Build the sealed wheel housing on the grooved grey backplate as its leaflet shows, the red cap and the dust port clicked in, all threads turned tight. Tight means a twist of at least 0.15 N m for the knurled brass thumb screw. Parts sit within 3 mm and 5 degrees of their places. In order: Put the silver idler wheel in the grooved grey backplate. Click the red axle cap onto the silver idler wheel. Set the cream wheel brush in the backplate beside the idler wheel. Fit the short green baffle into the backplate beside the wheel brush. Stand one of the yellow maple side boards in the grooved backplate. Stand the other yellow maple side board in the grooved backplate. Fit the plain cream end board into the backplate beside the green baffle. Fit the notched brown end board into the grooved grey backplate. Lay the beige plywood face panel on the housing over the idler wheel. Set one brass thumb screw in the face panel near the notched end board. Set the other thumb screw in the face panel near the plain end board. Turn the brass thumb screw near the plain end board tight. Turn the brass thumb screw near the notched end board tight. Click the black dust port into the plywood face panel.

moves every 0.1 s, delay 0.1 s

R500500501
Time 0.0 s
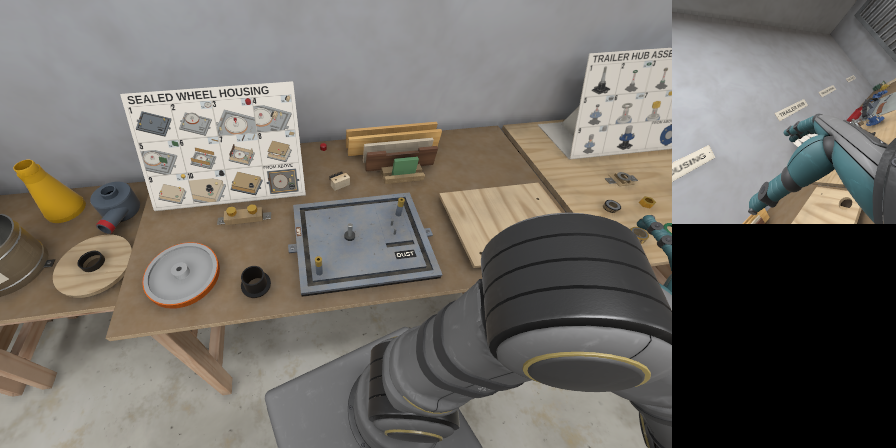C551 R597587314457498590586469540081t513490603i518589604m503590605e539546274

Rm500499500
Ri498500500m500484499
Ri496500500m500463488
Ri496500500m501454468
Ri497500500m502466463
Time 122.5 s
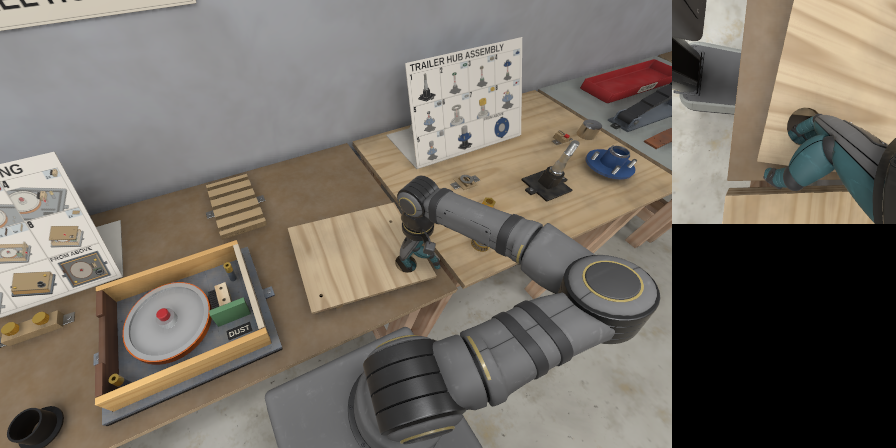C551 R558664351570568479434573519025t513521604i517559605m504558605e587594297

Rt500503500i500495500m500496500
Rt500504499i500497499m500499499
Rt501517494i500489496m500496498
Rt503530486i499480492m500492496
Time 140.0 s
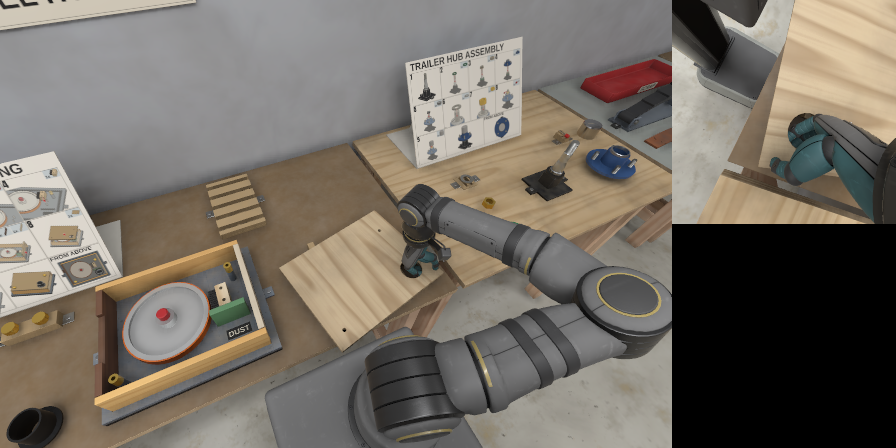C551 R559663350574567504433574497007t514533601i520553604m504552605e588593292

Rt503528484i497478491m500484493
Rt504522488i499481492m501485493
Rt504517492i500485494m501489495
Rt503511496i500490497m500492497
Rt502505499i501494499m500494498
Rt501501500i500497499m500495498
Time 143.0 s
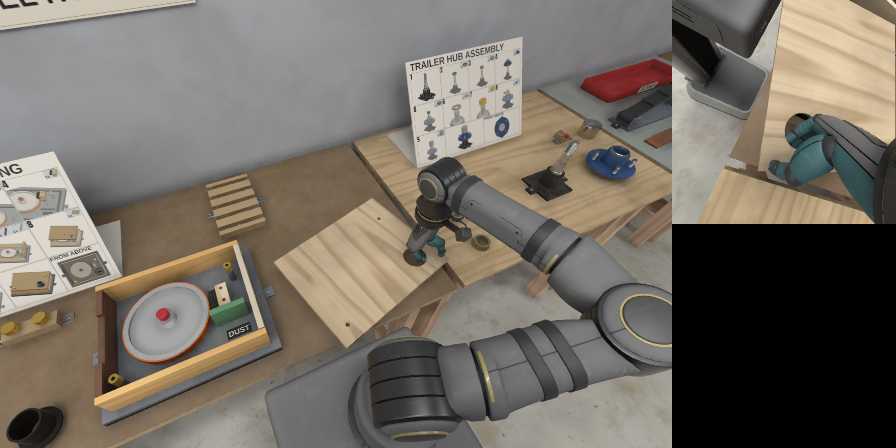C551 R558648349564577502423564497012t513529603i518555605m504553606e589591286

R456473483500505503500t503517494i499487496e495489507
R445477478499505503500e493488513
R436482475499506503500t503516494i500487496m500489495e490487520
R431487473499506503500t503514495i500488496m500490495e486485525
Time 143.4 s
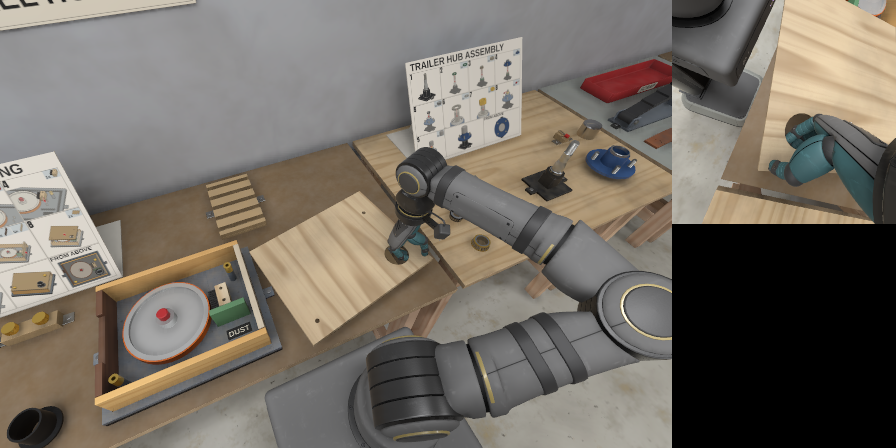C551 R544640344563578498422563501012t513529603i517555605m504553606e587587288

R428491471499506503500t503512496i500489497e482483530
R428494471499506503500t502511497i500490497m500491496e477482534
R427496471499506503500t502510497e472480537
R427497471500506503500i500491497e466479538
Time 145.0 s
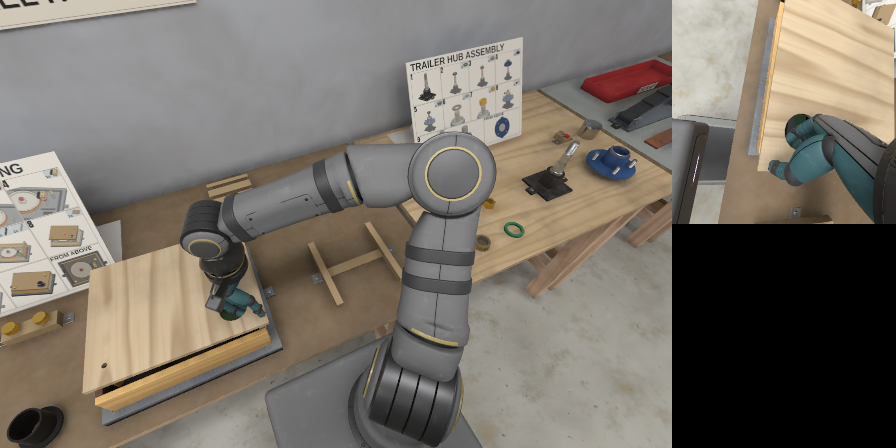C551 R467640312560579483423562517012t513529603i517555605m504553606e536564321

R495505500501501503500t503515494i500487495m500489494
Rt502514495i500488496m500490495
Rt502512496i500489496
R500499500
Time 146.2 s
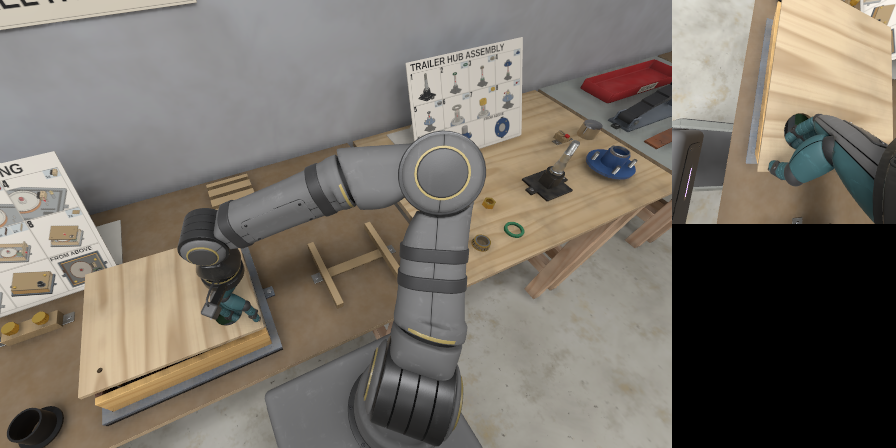C551 R465643311558580483422560518013t513529603i518555605m504554606e534564321

hold
Rt502513496i500489496
R501498501
hold
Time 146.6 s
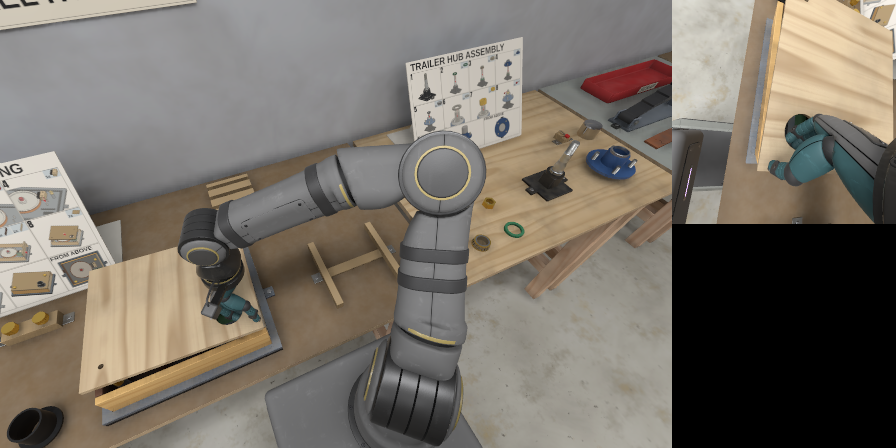C551 R465643311558580483422560518013t514529603i517555605m504554606e534564321

hold
hold
hold
hold
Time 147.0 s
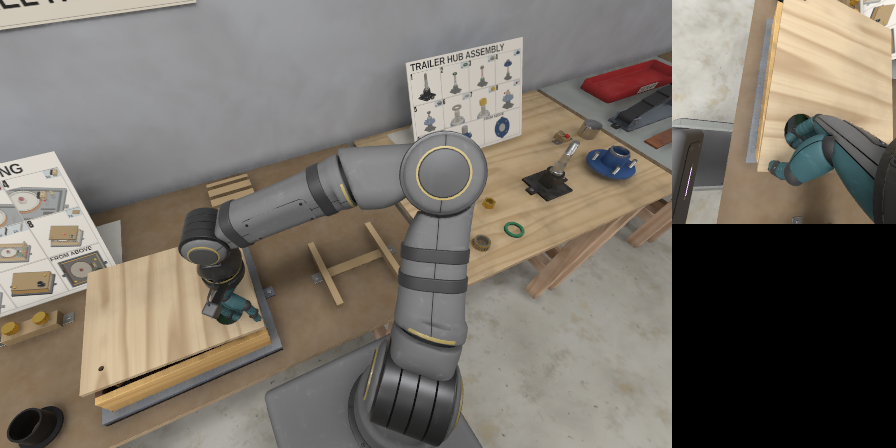C551 R466643311558580483422560518013t513529603i517555605m504554606e534564321

R500500500
hold
R499502500
R499502501501499502500
R499503501
R500503501501498502500
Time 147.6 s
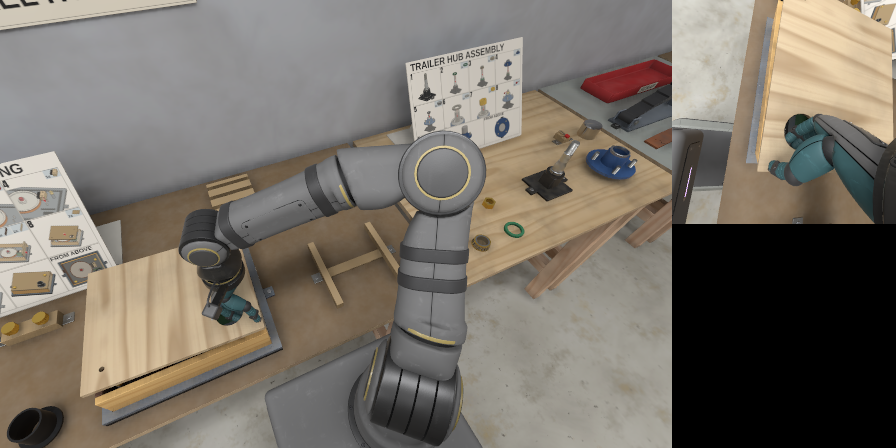C551 R466643311558580483422560518013t513529603i517555605m504554606e533564321

R500503500
R500503500
R499503500
R499502500501499502500
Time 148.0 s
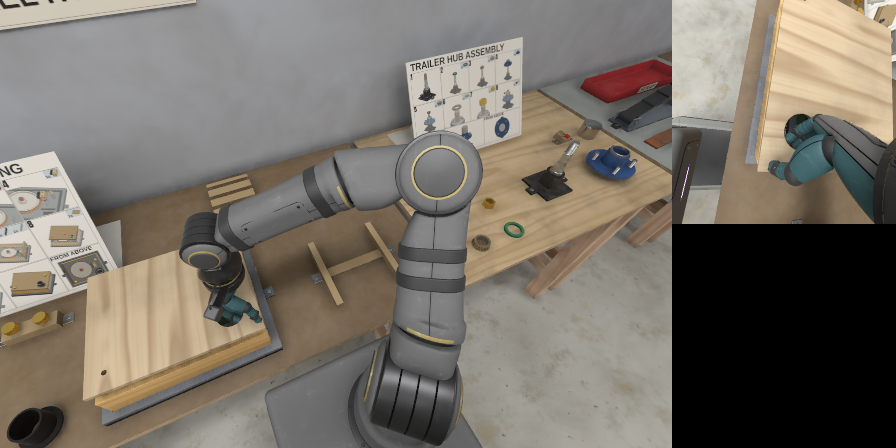C551 R466645311558580485422560517013t513529603i517555605m504554606e533564321

hold
hold
hold
R500499501500500502500
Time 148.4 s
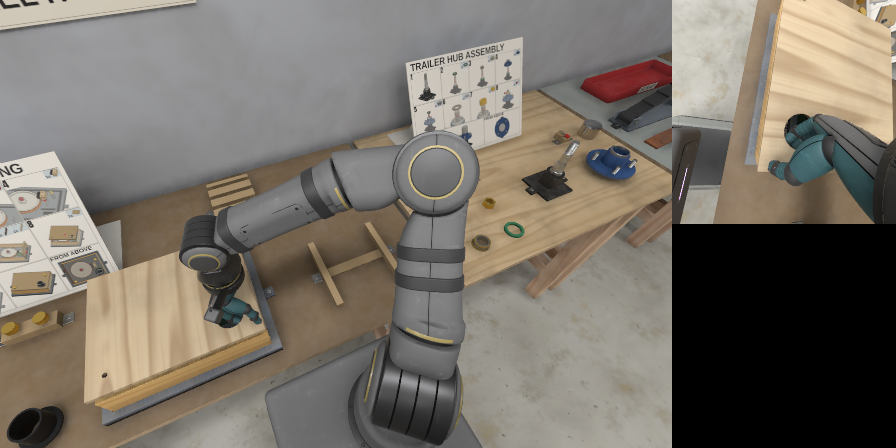C551 R465645311559580486422560517013t513529603i517555605m504554606e532564321

hold
hold
hold
hold
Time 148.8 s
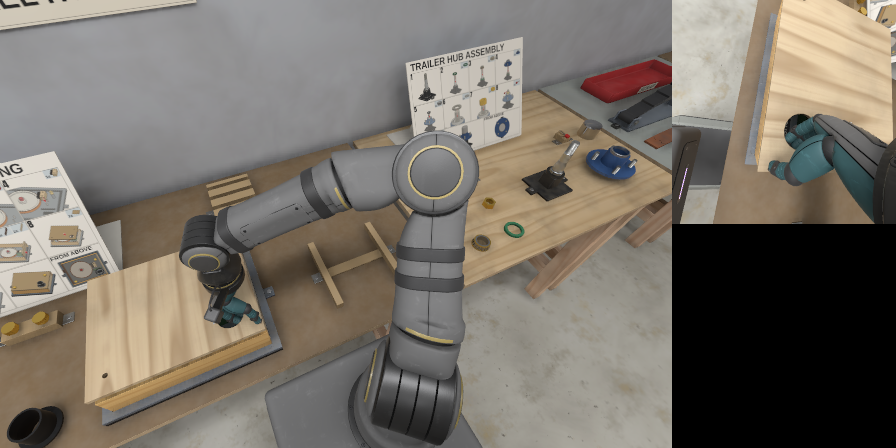C551 R465646311559580485422561517013t513529603i517555605m504554606e532564322

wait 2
R500500501
R500501501
R500502501
R500502500501500501500
R500502500t504513496i500488496m499488494
R500502501
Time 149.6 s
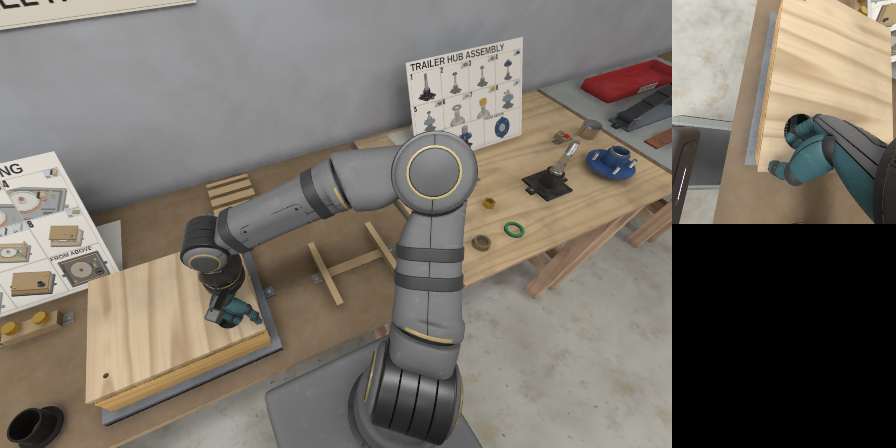C551 R465646311559579485422561517013t513529603i517555605m504554606e532564322

R500502501500500501500
R500502501500500501500t503513496m501490495
R500502501
R500502501500500500500t500512496i500489496
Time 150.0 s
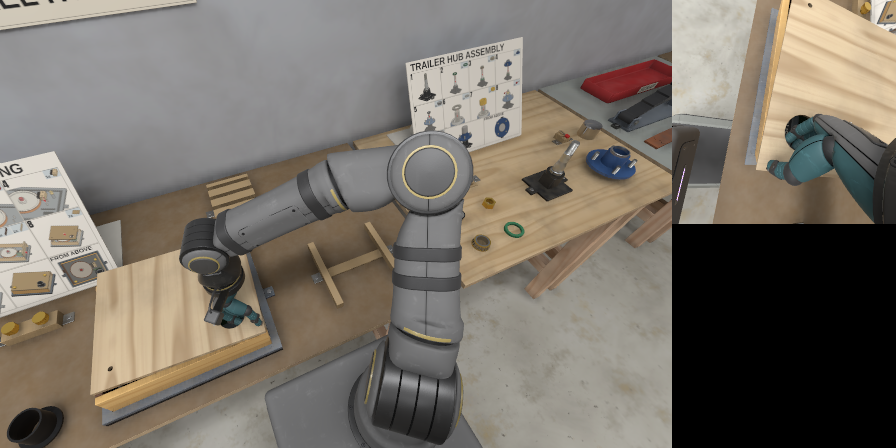C551 R465647311560579485423562517013t515528604i517555605m503553606e531565322

hold
R500501500500500500500
Rt502515495i500489496
Rt502516494i500488496m500490495
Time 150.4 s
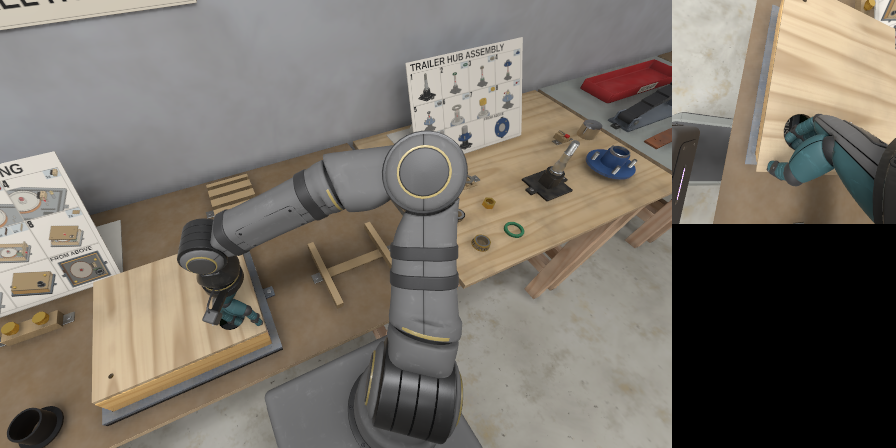C551 R465648311561578485424563517013t514528604i518555605m504552605e530565322

Rt502517494
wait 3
Rt501516494i499489496
hold
Rt501515495m500491496
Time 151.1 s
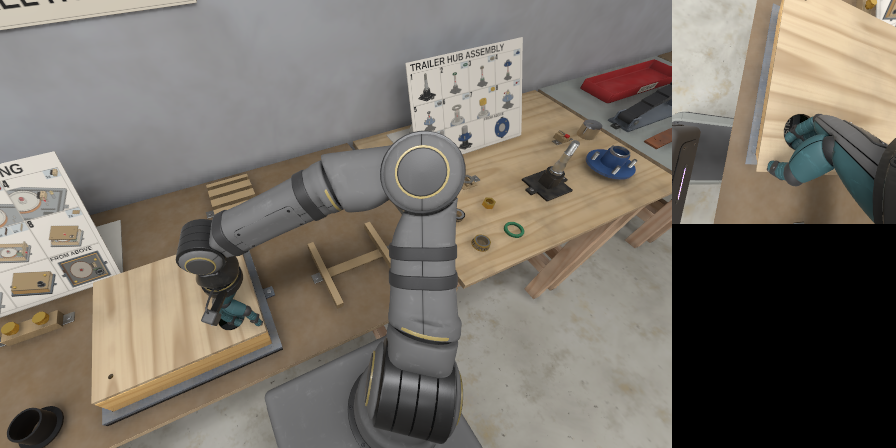C551 R465648311562577485425564517013t514528604i518554605m503552605e529565322

hold
hold
R500499501
hold
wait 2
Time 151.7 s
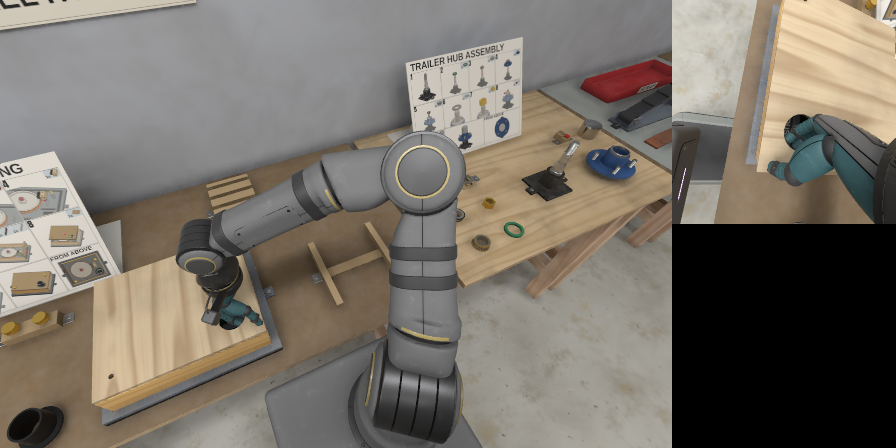C551 R465648311562577485425564517013t514528604i517554605m503552605e529565322

R500499501
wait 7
R501500500500500500500t501513496i500491497m500492496
Rt500505499i500496499m500497499
R500501501t500499500i500501500m500501500
Rt500499500
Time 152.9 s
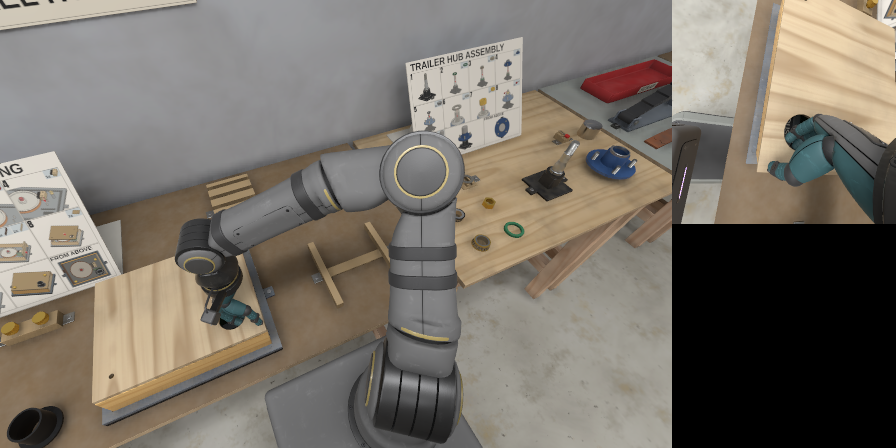C551 R465648311563576485425564517013t513528604i517555605m503553605e529565322

Rt500498500i500502500m500502500
Rt500497500i500502500m500504500
Ri500503500
Rt500497500i500501500m500505501
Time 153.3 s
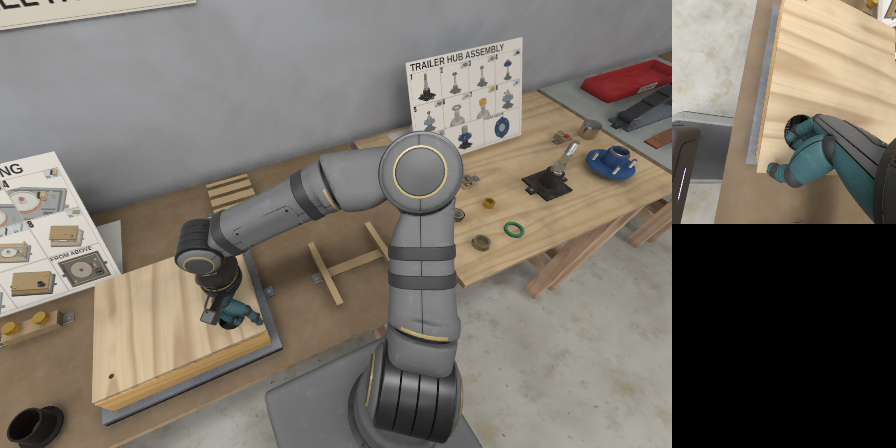C551 R465648311562577485425564517017t513525603i517557605m503553605e529565323

Ri500499500m500505501
Rt501500500i500497500
hold
Rt500501500i500496499m500499500
R501499500m500498500
Ri500496499
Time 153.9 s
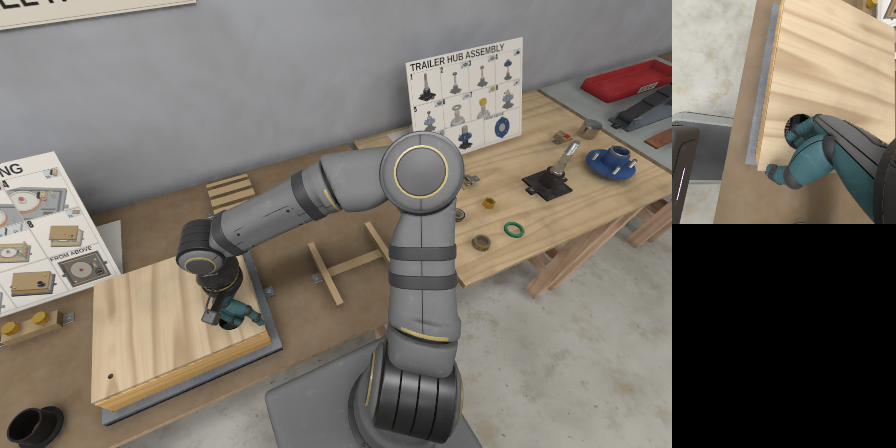C551 R465648311562577485425564517022t514524604i517558605m503558606e529565322

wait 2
Rt500497500i500499499m500502499
Rt500494501i500503500m500506500
Rt500493501i500505500m500505500
Ri500505500
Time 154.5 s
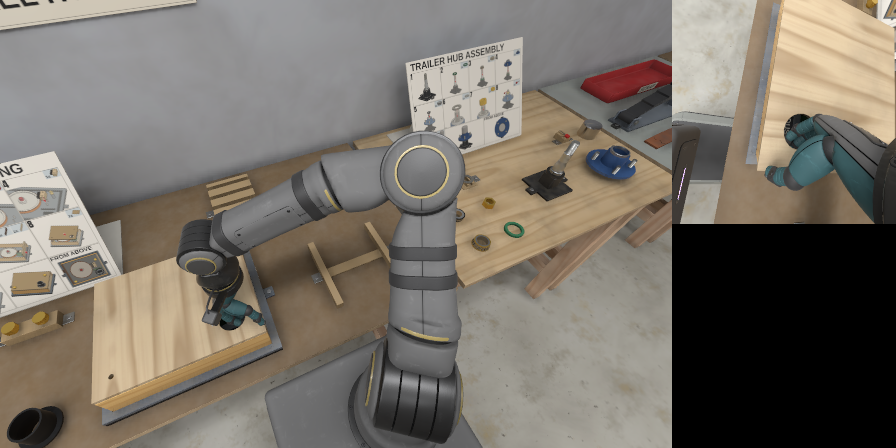C551 R465648311562577485425564517028t513520604i518560605m503561605e529565322

Ri500503500
Ri500502500
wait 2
R500501500i500498500
R499504500m501499499
R495503501m501498499
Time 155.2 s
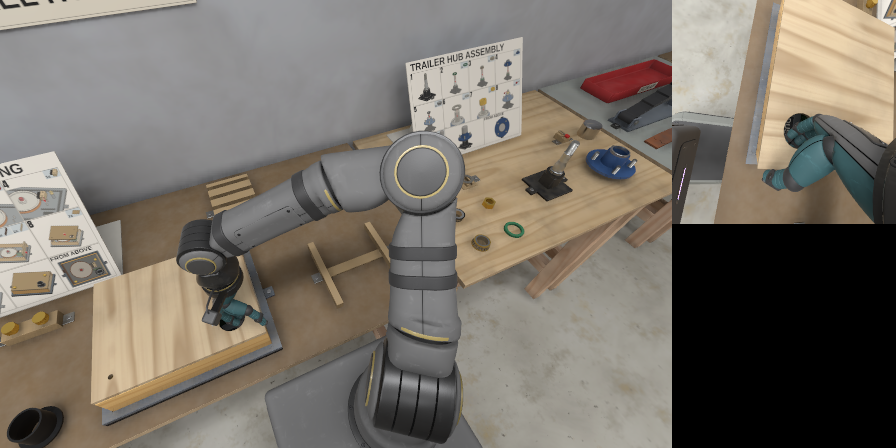C551 R465648311562577485425564517035t513516605i518564605m503563606e529565322

R491501502m500499499
R488496503
R487492503m500501500
R488486503
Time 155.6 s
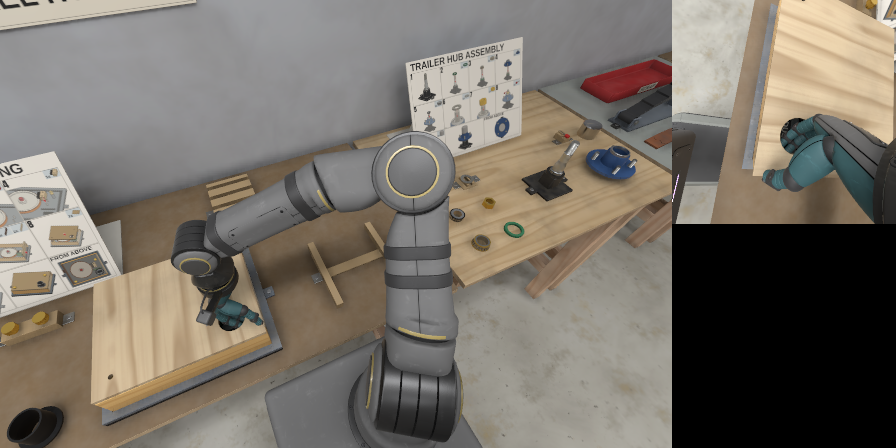C551 R463648312562577485425564517033t513516605i518563605m504562605e527566323

R490480502
R492472502m500500501
R495468501
R497474501
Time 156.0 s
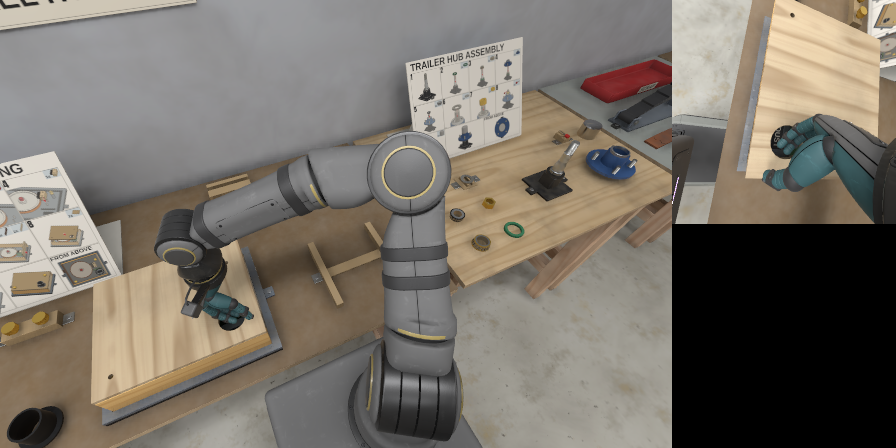C551 R459642312562577485425564517034t513516605i518563605m504563605e525565322

hold
R500494500
hold
hold
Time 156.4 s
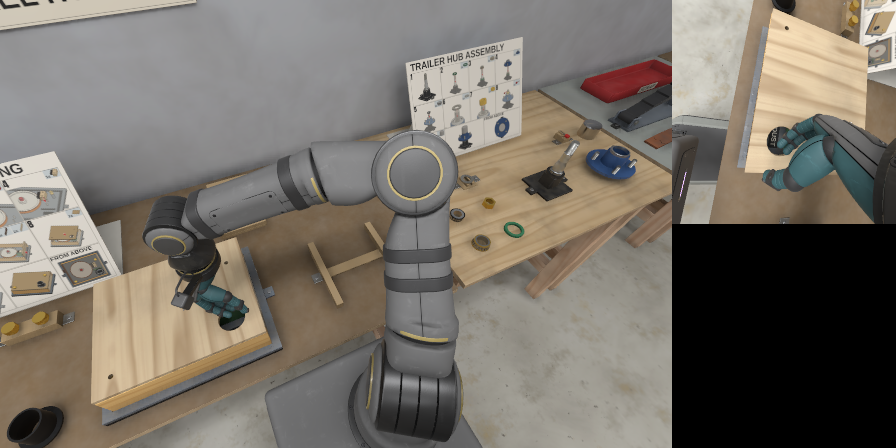C551 R459637312562577485425564517034t513516605i518563605m504562606e526563321

hold
B500504500
B500515500
B500532499
B500547499
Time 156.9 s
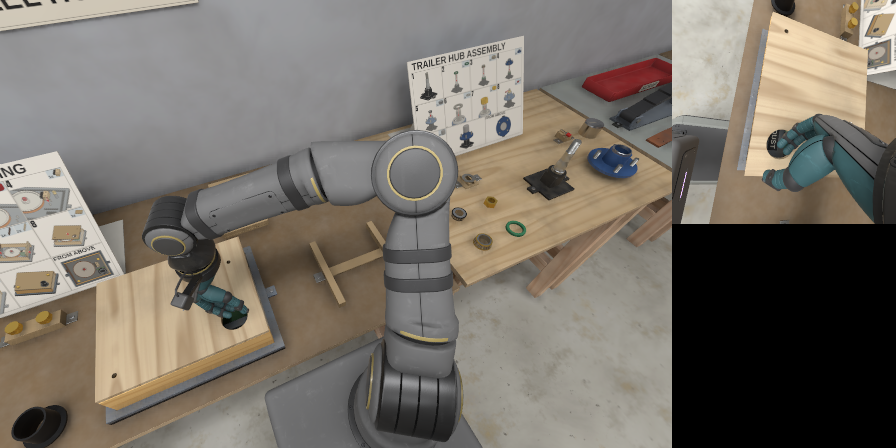C551 R458637312562577485425563517034t513516605i518563605m504562606e526563321

B500557499
B500559499
B500556499
B500547499
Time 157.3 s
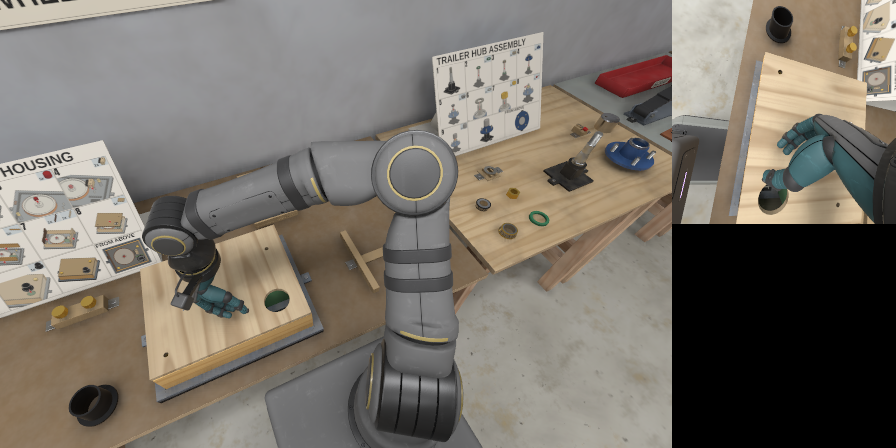C551 R459637312562577485425564517034t513516605i518563605m504562606e529563322

B500533499
B500516500
hold
hold
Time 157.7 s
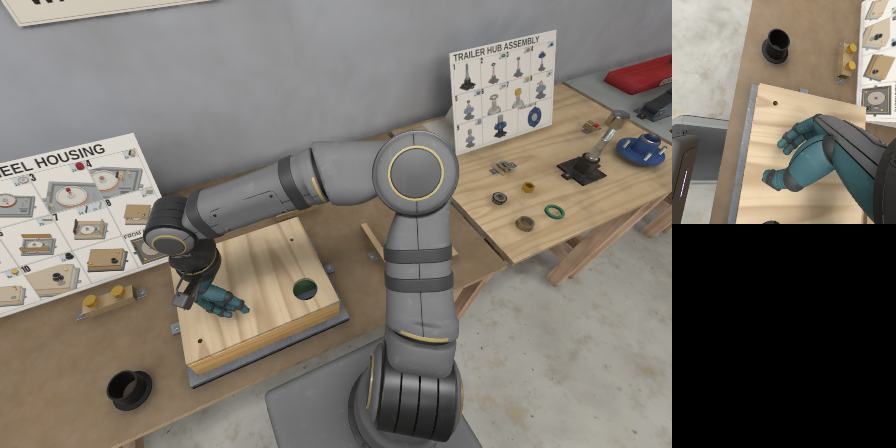C551 R459637312562577485425564517034t513516605i518563605m504562606e527563321

hold
hold
hold
hold
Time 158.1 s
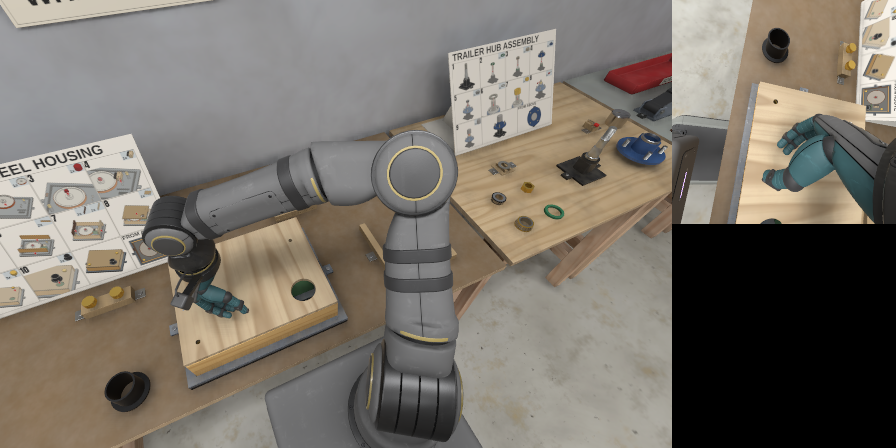C551 R459637312562577485425564517034t513516605i518563605m504562606e526563321

R487498504501498503500t500497500i500502501m500502500
R472497508501495507500i500503501m500503500
R454497513502492512500
R443500517502490515500i500501500
R436503519503489516500
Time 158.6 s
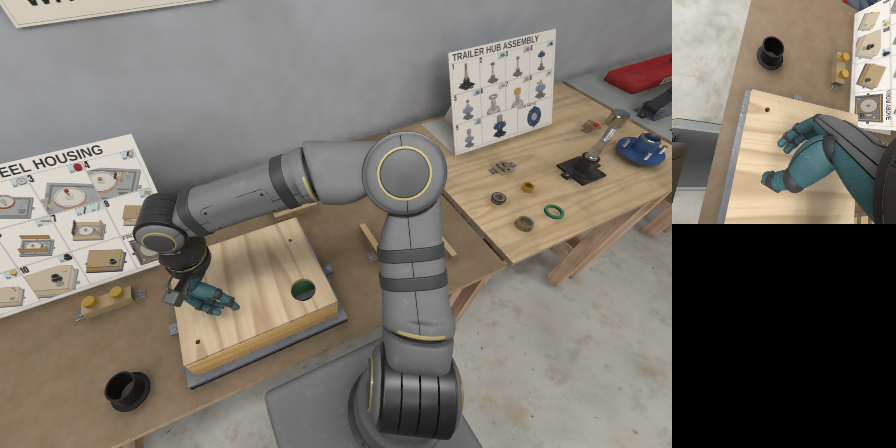C551 R452637314558580488421559514038t513514604i518565606m504565606e522565322

R433506519503488517500e465526513
R432508519502488517500
R432509519501488518500
R433510520501488518500
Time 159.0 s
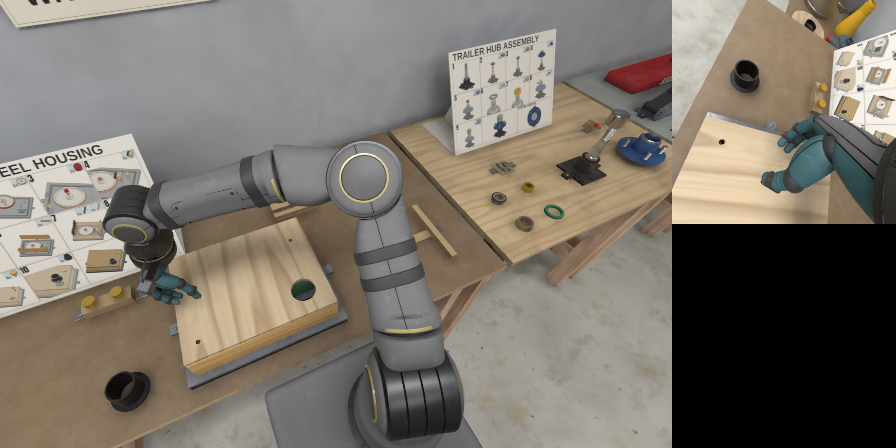C551 R432638320545589496411545505039t513514605i518565606m504565606e512571326

R433512520501488518500
R433513520500488518500
R434515520499487519500
R435518520498487519500
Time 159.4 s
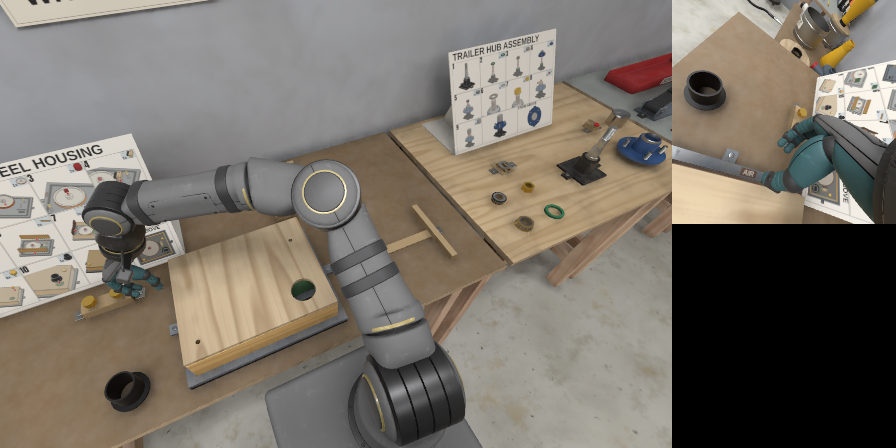C551 R410642326528596501404528494039t513514605i518565606m504565606e500582327

R439522520498487519500
R451527517498489518500
R464528512498491515500
R480521508499494511500
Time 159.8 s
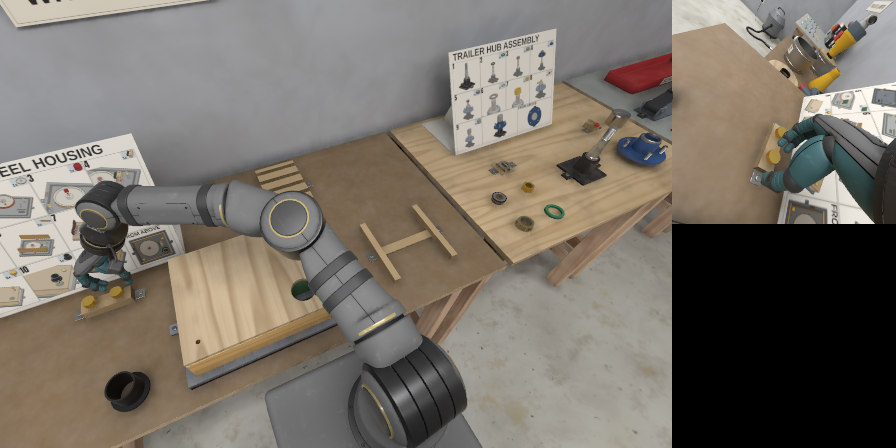C551 R390648331509600501403509480039t513514605i518565606m504565606e488596325

R490512504
hold
hold
hold
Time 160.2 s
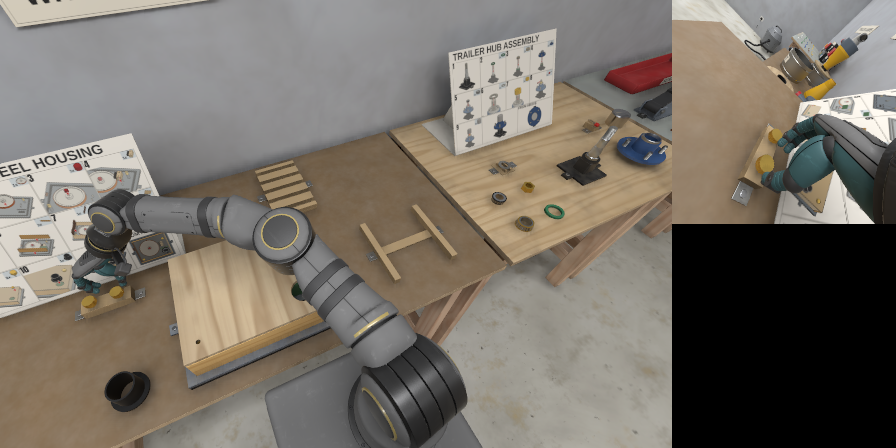C551 R385653333500600500403500475039t513514605i518565606m504565606e485602325

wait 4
R502499500
hold
hold
hold
